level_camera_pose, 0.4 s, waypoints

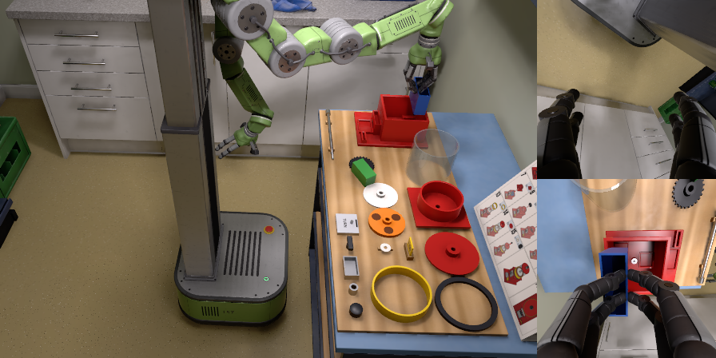R 476 890 1332, 1 100 1, -100 1 4, 0, tips 18 -6 146, 18 7 147, -18 6 146, -18 -6 145. L -117 1348 1546, -43 87 26, -82 -25 -51, 126, tips 18 74 147, 18 -74 147, -18 -74 147, -18 74 147. Base. Camera 1939, 1 70 71, 100 -1 0
R619723583501600501400501504000t500500500i500500500m500500500r500500500 L471837637457587526418475449126t500500500i500500500m500500500r500500500 B500500500

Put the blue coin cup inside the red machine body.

R619733583501600502400501503000t500522487i500468480m500470481r500529481 L471837636
